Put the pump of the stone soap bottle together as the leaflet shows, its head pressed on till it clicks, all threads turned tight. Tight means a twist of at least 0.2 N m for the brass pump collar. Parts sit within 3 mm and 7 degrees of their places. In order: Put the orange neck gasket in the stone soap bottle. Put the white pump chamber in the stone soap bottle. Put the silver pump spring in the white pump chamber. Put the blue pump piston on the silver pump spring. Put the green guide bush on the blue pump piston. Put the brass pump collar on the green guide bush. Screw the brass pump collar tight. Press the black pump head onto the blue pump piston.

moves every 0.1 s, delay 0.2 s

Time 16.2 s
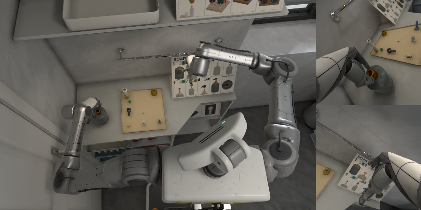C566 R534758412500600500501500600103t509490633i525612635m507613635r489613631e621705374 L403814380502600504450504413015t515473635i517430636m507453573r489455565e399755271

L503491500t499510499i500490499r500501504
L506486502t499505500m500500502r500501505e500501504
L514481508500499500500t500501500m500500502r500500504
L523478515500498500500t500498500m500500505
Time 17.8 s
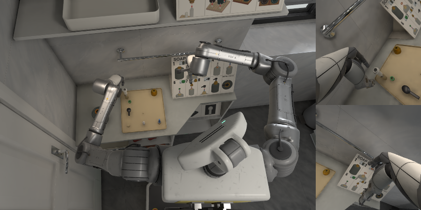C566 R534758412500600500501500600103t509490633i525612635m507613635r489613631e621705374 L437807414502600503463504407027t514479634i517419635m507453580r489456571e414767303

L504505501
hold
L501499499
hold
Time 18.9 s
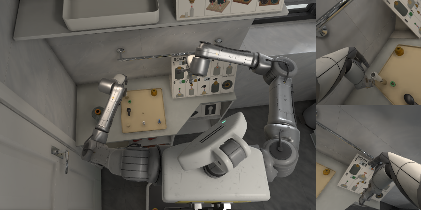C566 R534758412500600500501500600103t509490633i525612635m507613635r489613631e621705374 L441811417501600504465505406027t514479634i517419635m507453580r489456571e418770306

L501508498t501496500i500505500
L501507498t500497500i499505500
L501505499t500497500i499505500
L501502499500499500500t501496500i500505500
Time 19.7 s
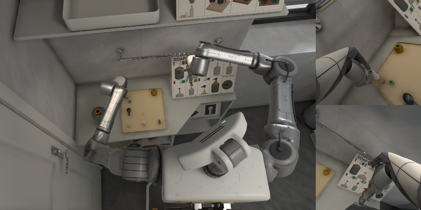C566 R534758412500600500501500600103t509490633i525612635m507613635r489613631e621705374 L441817417501600504466504406011t515469634i517432636m507453580r489456571e420771305

L501499499t500498499i500504498
L501499499t500493498i501508497m500500497r500500498
L501497499500501500500t501490497i502508497r500500497
L501492499t501488497i502509497m500500496r500500497
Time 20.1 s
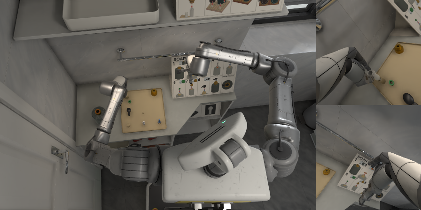C566 R534758412500600500501500600103t509490633i525612635m507613635r489613631e621705374 L441817417502600504466504406008t515469634i517436635m507453580r489456571e421772305

L501486499t501487497i502511497m500500497r500500497
L501478499t501487497i501512496m500500497r500500497
L501472498t501488497m500500497r500500497
L498468495500499500500t501488497m500500497r500499497
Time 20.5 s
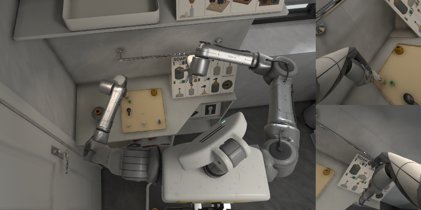C566 R534758412500600500501500600103t509490633i525612635m507613635r489613631e621705374 L441813417502600504465504406006t516467634i518436635m507452576r489456567e420771305

L493465491t501488497m500500497r500499497
L486463483500498500500t501488497m500500497r500499497
L478463476500497500500t501488496m500500497r500499497
L471468471499496500500t501488496m500500497
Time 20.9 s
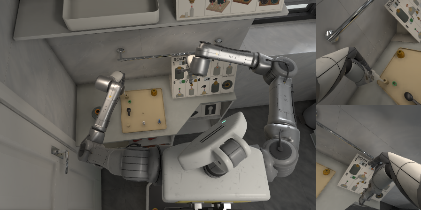C566 R534758412500600500501500600103t509490633i525612635m507613635r489613631e621705374 L438799415501600505466505406007t516467634i517436635m507452572r489455563e415768305

L467473469499496500500t501488496m500499497r500499499
L465481466499496500500t501488497r500499499
L464487463499496500500t501488497e486490465
L463491461500496500500t501488497
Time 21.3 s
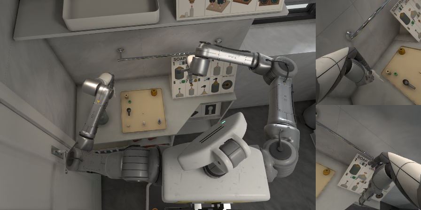C566 R534758411500600500501500600103t509490633i525612635m507613635r489613631e621705374 L425786403501600505472505404007t516467634i517436635m507451568r489454561e406761295

L464494461500496500500t501488497
L469497466499496500500t501488497
L475498472499496500500t501488497
L483500481499497500500t501488497
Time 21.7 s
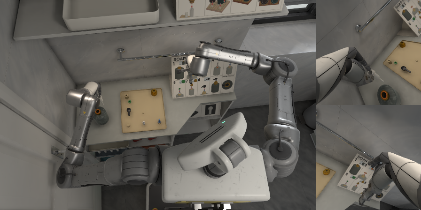C566 R534758411500600500501500600103t509490633i525612635m507613635r489613631e621705374 L409783387501600505478505403007t516467634i517436635m507451568r489454560e400757277

L490502488500498500500t501488497
L496502494t501488496
L500500497499499501500t501488496
Lt501488497
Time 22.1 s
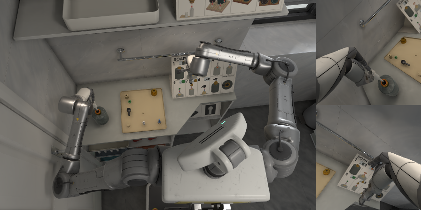C566 R534758412500600500501500600103t509490633i525612635m507613635r489613631e622705374 L402784380501600505482505402007t516467634i517436635m507451568r489454560e399755268

L501498499500500500500t500488497
Lt500488497
Lt500488497
Lt500488497
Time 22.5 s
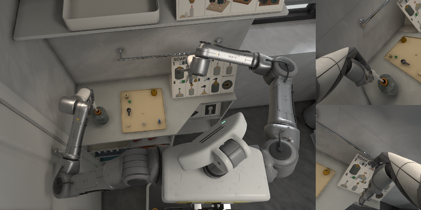C566 R534758412500600500501500600103t509490633i525612635m507613635r489613631e621705374 L402784379501600504482504402007t516467634i517436635m507451568r489454560e399755268

Lt500488497
Lt500487496
Lt500487496
Lt500488496
Lt500488497
Lt500488497
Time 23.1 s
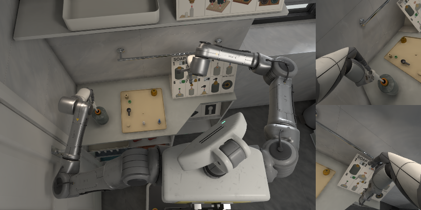C566 R534758412500600500501500600103t509490633i525612635m507613635r489613631e621705374 L402784379501600504482504402007t516467634i517436635m507451568r489454560e399755268

L501500499t500488497
L501506500t500488496
L501513500t500488496
L501519500t500488496
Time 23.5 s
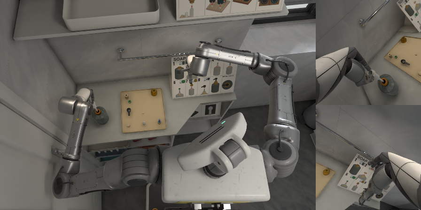C566 R534758411500600500501500600103t509490633i525612635m507613635r489613631e621705374 L402785379501600504482504402007t516467634i517436635m507451568r489454560e399755268

L501524499t500488497
L501526499t500488497
L501526499500500500500t500488497
L501525499t500488497
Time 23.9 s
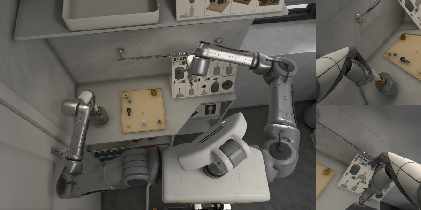C566 R534758412500600500501500600103t509490633i525612635m507613635r489613631e621705374 L402794380501600504482504402007t516467634i517436635m507451568r489454560e402758267

L501525499t500488497
L501524499500500500500t500487497
L501522499t500487496e510511503
L501516498t500488496
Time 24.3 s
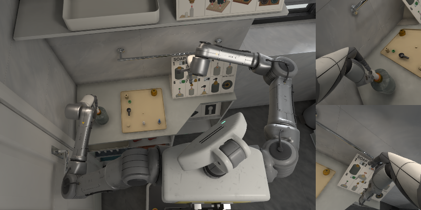C566 R534758412500600500501500600103t509490633i525612635m507613635r489613631e621705374 L402806380501600504482504402007t516467634i517436635m507451568r489454560e405762267

L501510498t500488496
L501504498t500488497
L501500499t500488497
Lt500488497
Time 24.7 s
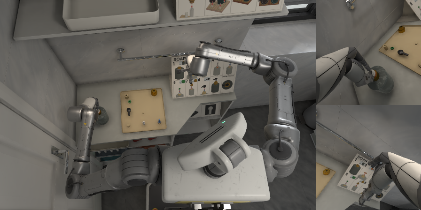C566 R534758412500600500501500600103t509490633i525612635m507613635r489613631e621705374 L402813380502600503482504402007t516467634i517436635m507451568r489454560e408765267

Lt500487496
L501499499t500491497i502509497
Lt500497499i501503499
L501500499t500501500i500499500
L501500499
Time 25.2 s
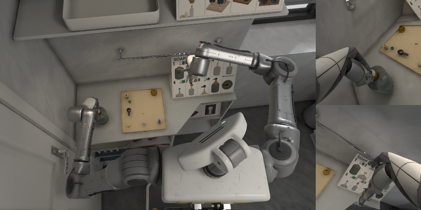C566 R534758412500600500501500600103t509490633i525612635m507613635r489613631e621705374 L402813380501600504482504402007t516467634i517436635m507451568r489454560e408765267

L501500499t500501500i499499500
L501499499500499500500t500501500
Lt500503500i500497500
L501497499t499506500i500492500m500501503r500501503
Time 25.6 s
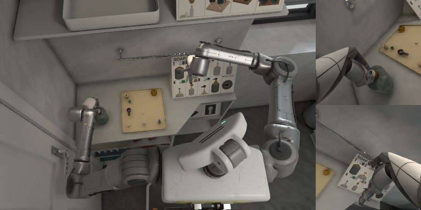C566 R534758412500600500501500600103t509490633i525612635m507613635r489613631e621705374 L402813380501600503482504402010t515469634i517434636m507451568r489454560e409765267

L501495499500501500500t499508500i500490500m500501505r500501506
L502491499t499505500i499492500m500501508r500501506
L505488498t500501500m500500507r500501506
L513489497500501500500m500500506r500501505
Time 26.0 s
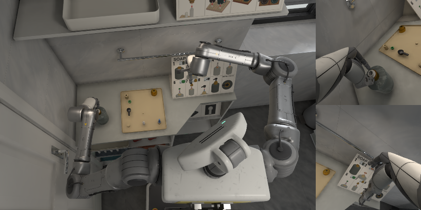C566 R534758412500600500501500600103t509490633i525612635m507613635r489613631e621705374 L402813380501600503483504402017t515473634i517429636m507452569r489454562e408765267

L524491496m500500502r500501504
L536494495500502500500m499500502r500501502
L545496494500502500500m499500502
L549497494500502500500m500500502
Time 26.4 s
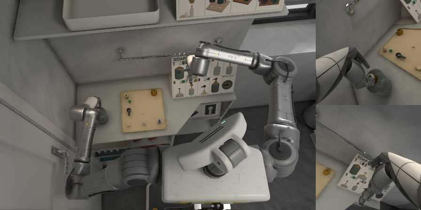C566 R534758412500600500501500600103t509490633i525612635m507613635r489613631e621705374 L408808379502600503481504402022t514476634i516423636m507453578r489456570e409765266

L551498494500503500500e520518502
L552500494500503500500
L551502494500503500500
L547508494500503500500
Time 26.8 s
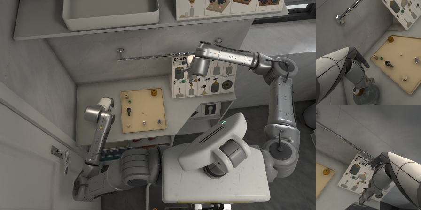C566 R534758411500600500501500600103t509490633i525612635m507613635r489613631e621705374 L428807377501600503478504403022t514476634i516422636m507453580r489457571e416771265

L544515493500503499500
L541523492500503499500
L539529491500504500500
L537532492500504500500
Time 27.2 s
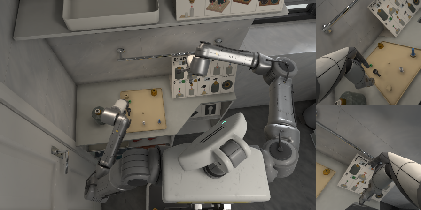C566 R534758412500600500501500600103t509490633i525612635m507613635r489613631e621705374 L448811375501600504474504404022t514476634i516422636m507453580r489457571e426778264

L535532492501503500500
L529528493501503500500
L522523494
L514517496500502500500
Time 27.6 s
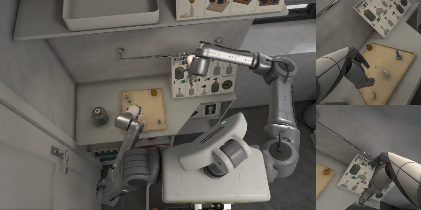C566 R534758412500600500501500600103t509490633i525612635m507613635r489613631e621705374 L464825372501600504469504405022t514476634i516422636m507453580r489457571e437784261

L508511497500502500500
L503505498
hold
hold
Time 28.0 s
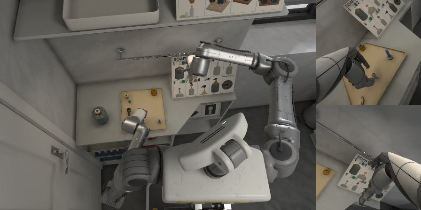C566 R534758412500600500501500600103t509490633i525612635m507613635r489613631e621705374 L471833370501600504466504406022t514476634i516422636m507453580r489457571e442786260

hold
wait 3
L500504499t500498501i500504500
L500508499t500496501i500506500
L501510499t501496500i500506500
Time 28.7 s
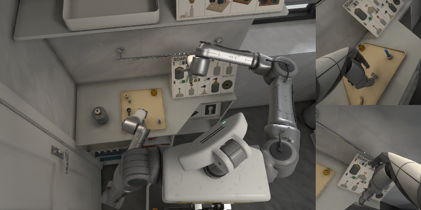C566 R534758412500600500501500600103t509490633i525612635m507613635r489613631e621705374 L471833370501600504466504406022t514476634i516422636m507453580r489457571e442786260

L501509499t501494500i500506500
L501507499t501494500i500506500
L500505499i501506500
Lt501495500i501506500
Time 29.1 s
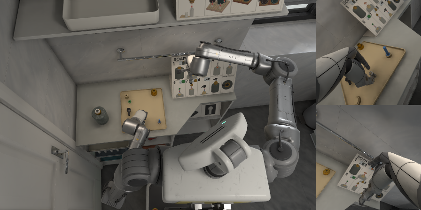C566 R534758412500600500501500600103t509490633i525612635m507613635r489613631e621705374 L471837370502600503466504406014t515471634i516429636m507453580r489457571e443786260

Lt501495500i501506500
Lt501495500i501506500
Lt500499499i500502499
Lt501495498i501506497m500500499
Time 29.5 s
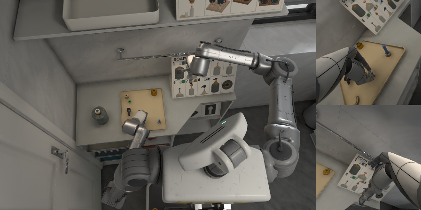C566 R534758412500600500501500600103t509490633i525612635m507613635r489613631e621705374 L470839370502600503466504406005t516465635i517436636m507453580r489457571e443786260

Lt501490497i501510496m500500496r500500497
Lt501487496i502512496
L501497499t501488497i502511497m500500497r500500497
L501492499t501488497m500500497r500500497e502501502
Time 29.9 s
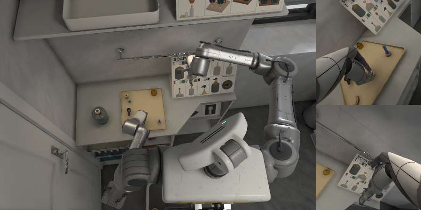C566 R534758412500600500501500600103t509490633i525612635m507613635r489613631e621705374 L470839370501600504466504406003t516464634i517438635m507453579r489457570e443786260

L500487499t501489496m500500497r500500497
L498480499t501489497m500500497r500500497
L494475499t501489497i501512496m500500497r500499497
L484469500
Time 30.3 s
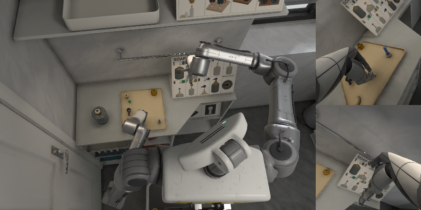C566 R534758412500600500501500600103t509490633i525612635m507613635r489613631e621705374 L470836370501600504466504406002t516463634i518438636m507452574r489457566e443786260

L472465500500501500500t501489497m500500497r500499497
L465463501t501488496i502511496m500500497r500499498
L461463502t501488496r500499498
L461464506t501488496m500499498r500498499
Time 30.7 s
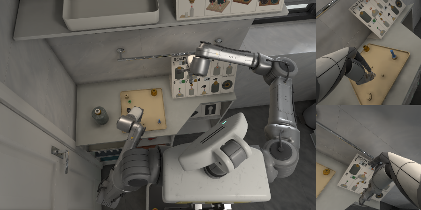C566 R535758412500600500501500600103t509490633i525612635m507613635r489613631e621705374 L463823370501600504465504406002t516464634i517438636m507452571r489455562e435783260

L462467509t501489497
L463475513t501489497e473482516
L462484516t501489497
L456490513t501488496
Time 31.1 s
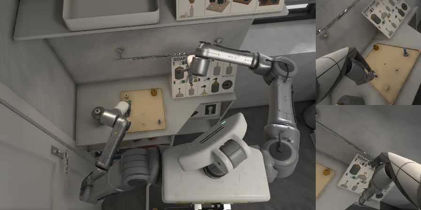C566 R534758411500600500501500600103t509490633i525612635m507613635r489613631e621705374 L446808373502600504465504406002t516463634i517438636m507451568r489453560e419774263

L450493508t501488496
L447495504t501488496
L448495502t501489497e481480503
L454496500e486484503
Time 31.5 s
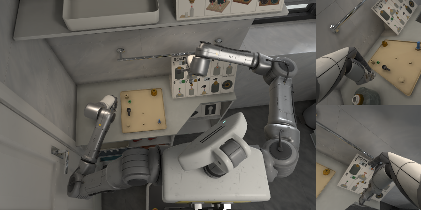C566 R534758412500600500501500600103t509490633i525612635m507613635r489613631e621705374 L427804379502600503465504406003t516463634i517438636m507451568r489453560e408765267

L464498500
L475499500t501488497
L484500499t501488496
L493500499t501488496
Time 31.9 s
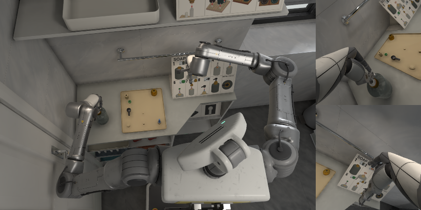C566 R534758411500600500501500600103t509490633i525612635m507613635r489613631e621705374 L407803379502600504465504406003t516464634i517438635m507451568r489453560e401757268

Lt501488496
Lt501489497
hold
hold
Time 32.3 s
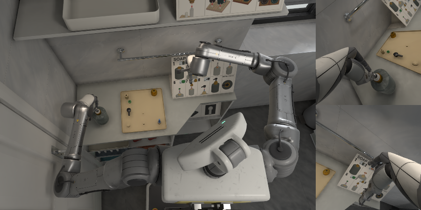C566 R534758412500600500501500600103t509490633i525612635m507613635r489613631e622705374 L402803380502600504465504406002t516463634i517438636m507451568r489453560e400756268

Lt501488497
Lt501488496
Lt501488496
Lt501489496
Lt501489497
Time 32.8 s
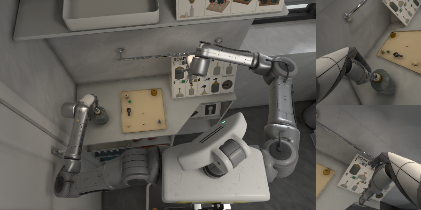C566 R534758412500600500501500600103t509490633i525612635m507613635r489613631e621705374 L403803380502600504465504406003t516463634i517438636m507451568r489453560e400756268

Lt501489497
Lt501489497
L500502498t501488497
L500506498t501488497
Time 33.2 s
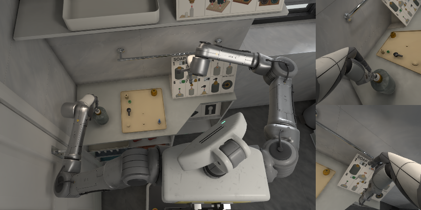C566 R534758412500600500501500600103t509490633i525612635m507613635r489613631e621705374 L403803380502600504465504406003t516464634i517438635m507451568r489453560e400756268

L500509499500500499500t501488497
L500509499t501488496
L501509499t501488496
L502508499499500500500t501489496
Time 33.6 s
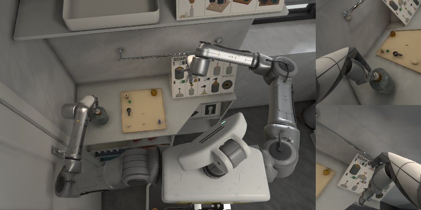C566 R534758411500600500501500600103t509490633i525612635m507613635r489613631e621705374 L402807379502600504465504406003t516464634i517438636m507451568r489453560e401757268

L501504499t501489497
Lt501489497
Lt501489497
Lt501488496
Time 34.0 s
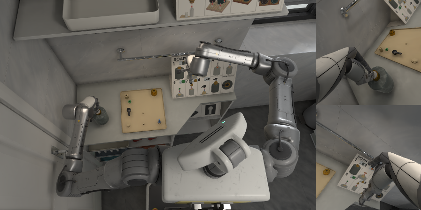C566 R534758412500600500501500600103t509490633i525612635m507613635r489613631e621705374 L402810379503600502465503406003t516464634i517438635m507451568r489453560e401758269

Lt501491497i501508497
L501499499t500497499i500503499
L501500499t500501500i500499500
hold
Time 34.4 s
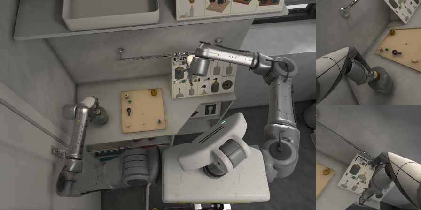C566 R534758411500600500501500600103t509490633i525612635m507613635r489613631e621705374 L402810379503600503465503406003t516464634i517438635m507451568r489453560e401758269

L501500499t500501500
Lt500501500i500499500
Lt500503500i500497500
L501497499t499506500i499492500m500501503r500501503
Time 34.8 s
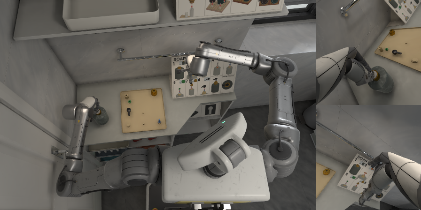C566 R534758412500600500501500600103t509490633i525612635m507613635r489613631e621705374 L402810379503600503465503406006t516466634i517437636m507451568r489453560e401758269

L502495499t499509500i499489500r500501506
L505492498m500501508r500501506
L510490498500501500500t500503500m500500505r500501505
L522489497r500502504
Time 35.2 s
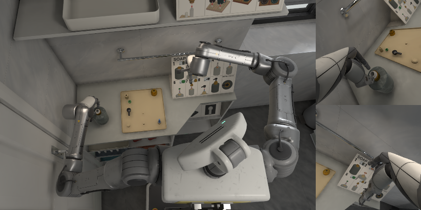C566 R534758412500600500501500600103t509490633i525612635m507613635r489613631e621705374 L402809379503600503465503406017t515473634i517427636m507452571r489454565e401758269

L533491496501502500500m499500502r500502504
L544493496501502500500
L550494496500503500500m500500502e514517502
L553496496500503500500m500500502
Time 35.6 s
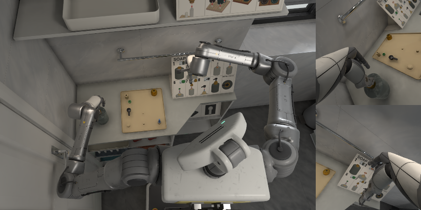C566 R534758412500600500501500600103t509490633i525612635m507613635r489613631e621705374 L413806378502600503463504407020t514475634i516424636m507453576r489457570e402758267

L553500496500503500500m500500502
L552504497500503500500m500500502
L552507498500503500500m500500502
L551511498500504500500
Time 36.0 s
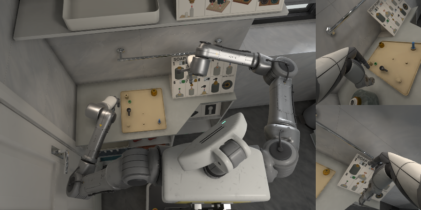C566 R534758412500600500501500600103t509490633i525612635m507613635r489613631e621705374 L435805377502600503459504409020t514474634i516424636m507453578r489457571e409766267

L550515498501504500500e529523507
L549518497501503500500
L549519497500503500500
L549520495500503500500
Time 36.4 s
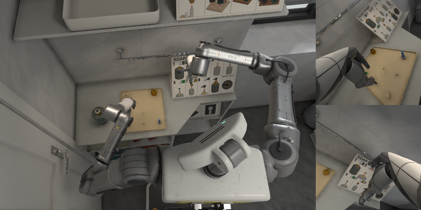C566 R534758412500600500501500600103t509490633i525612635m507613635r489613631e621705374 L457811377502600504455504411020t514474634i516424636m507453580r489457571e419775270

L548520494
L547519493501502500500
L546518492501503500500
L540516493
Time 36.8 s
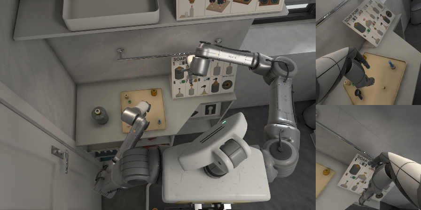C566 R534758412500600500501500600103t509490633i525612635m507613635r489613631e621705374 L478820375502600503452504412020t514474634i516424636m507453580r489457571e433783271

L532513494
L522509495
L513507496500501500500
L506504498
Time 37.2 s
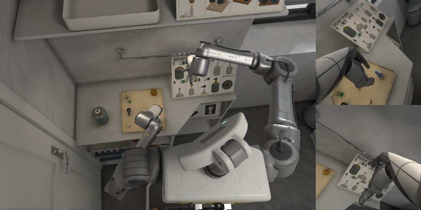C566 R535758412500600500501500600103t509490633i525612635m507613635r489613631e621705374 L494826373502600504450504414020t514474634i516424636m507453580r489457571e445788270

L502501499
hold
hold
hold
hold
